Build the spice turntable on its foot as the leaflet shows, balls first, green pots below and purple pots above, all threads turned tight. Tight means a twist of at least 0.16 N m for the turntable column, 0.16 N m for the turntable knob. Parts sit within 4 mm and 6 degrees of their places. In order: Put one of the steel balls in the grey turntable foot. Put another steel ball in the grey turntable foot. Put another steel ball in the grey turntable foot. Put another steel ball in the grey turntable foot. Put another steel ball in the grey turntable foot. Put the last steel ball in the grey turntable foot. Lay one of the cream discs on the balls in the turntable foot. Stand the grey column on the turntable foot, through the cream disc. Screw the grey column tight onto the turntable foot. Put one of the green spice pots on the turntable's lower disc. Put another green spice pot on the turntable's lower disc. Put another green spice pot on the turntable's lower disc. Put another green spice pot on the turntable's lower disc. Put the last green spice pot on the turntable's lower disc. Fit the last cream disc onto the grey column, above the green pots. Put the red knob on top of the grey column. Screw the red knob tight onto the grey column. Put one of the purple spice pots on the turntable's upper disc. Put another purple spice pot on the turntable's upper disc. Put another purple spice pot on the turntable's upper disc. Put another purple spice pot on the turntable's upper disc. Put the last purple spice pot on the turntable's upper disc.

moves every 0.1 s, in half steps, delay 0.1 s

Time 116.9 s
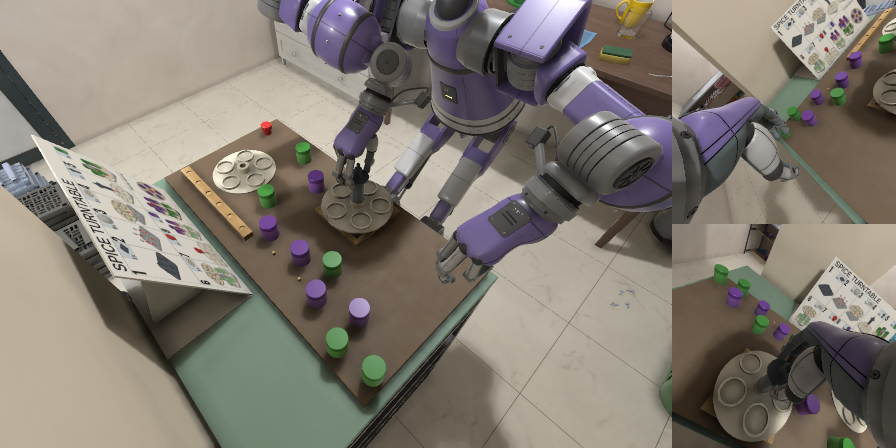C553 R509630382502600500421501439041t515518624i524574625m506574625r490543556e471565449 L547614315500600500594500535049t515486624i524421625m506421625r490460566e630599349

R503498500502586504500
R501498499502542504500
R500498500
R499498501500502500500
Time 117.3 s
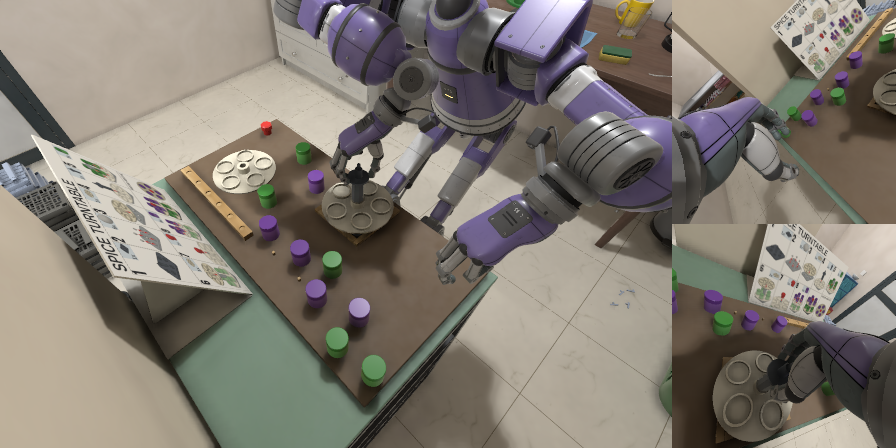C553 R509630382500600500401500483041t515518624i524574625m506574625r490543556e482564437 L547614315500600500594500535049t515486624i524421625m506421625r490460566e630598349

hold
hold
hold
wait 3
R500498500500498500500t501510498i499495499m500495499
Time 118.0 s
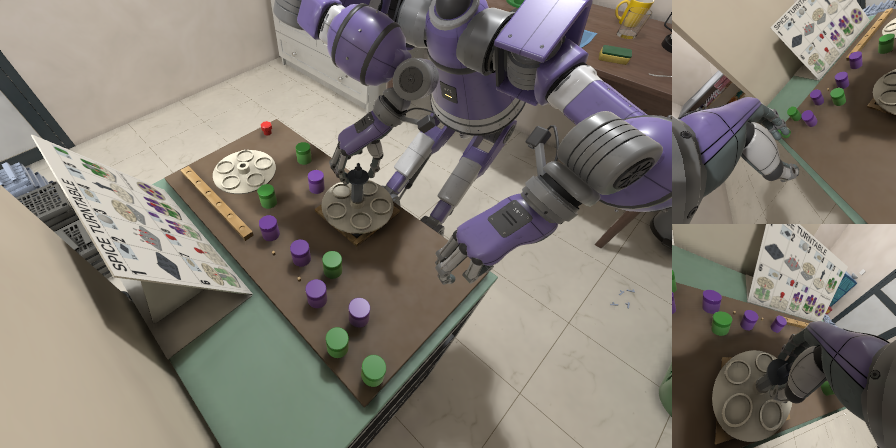C553 R509630382500600500401500483041t515518624i524574625m506574625r490543556e482564437 L547614315500600500594500535049t515486624i524421625m506421625r490460566e630598349

Rt500501500i500499500m500499500
R500498500500494500500t500499500i500501500m500501500
R500498500500486500500t500499500i500502500m500502500
R500498500500454500500t500498500i500502500m500502500e476492529
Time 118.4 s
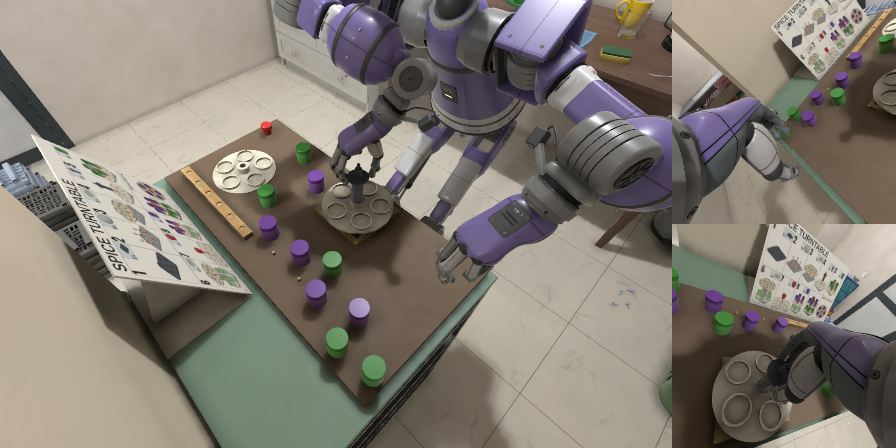C553 R509630382500600500402500480044t515516625i524575625m506575626r490543556e482564438 L547614315500600500594500535049t515486624i524421625m506421625r490460566e630598349

R500500500500420500500t500498500i500503500m500503500
R501500501500402500500t500496500i500504500m500505500r500499504e443498570
R501500501501396499500t500498500m500504500r500499505
R500500500501398499500r500499506e445514580
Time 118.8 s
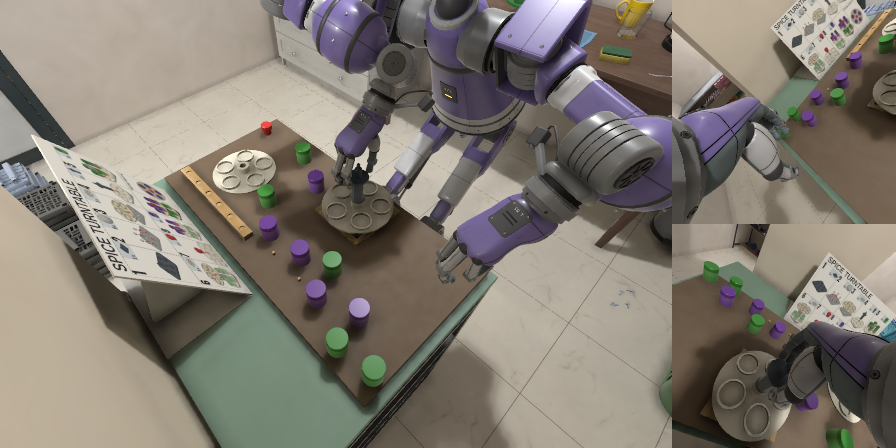C553 R509630382500600500429500430051t515513625i524579625m506579626r490542557e474563447 L547614315500600500594500535049t515486624i524421625m506421625r490460566e630598349

R499502501500396497500r500499505
R499500501499400499500r500499505
R499500501499404499500r500499504e469522556
R500500500499408499500
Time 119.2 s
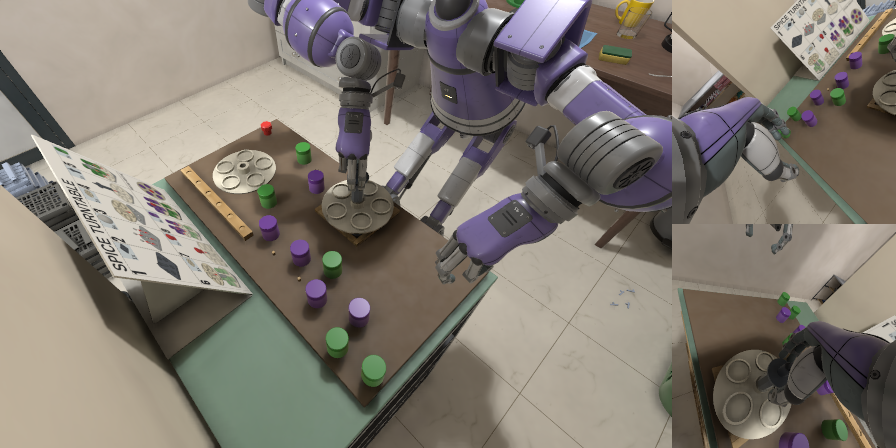C553 R509630382499600501495501400053t515513625i524580625m506581626r490541564e464567462 L547614315500600500594500535049t515486624i524421625m506421625r490460566e630598349

R499500499500414497500
R499500499500416497500
R500500497500414497500
R499502499500408500500
